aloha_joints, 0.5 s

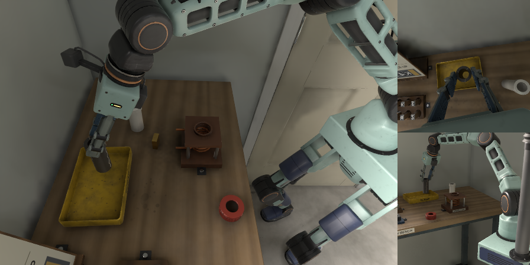R joints 35 49 46 61 -44 56 22, 755 -160 144, 44 -10 -89, -23 -97 0, 43. Torso joints 274. Camera 702 217 561, -29 -58 -76, -92 38 6
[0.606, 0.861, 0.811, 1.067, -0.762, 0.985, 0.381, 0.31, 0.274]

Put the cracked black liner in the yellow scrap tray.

[0.594, 0.878, 0.776, 1.109, -0.783, 0.932, 0.409, 0.27, 0.274]
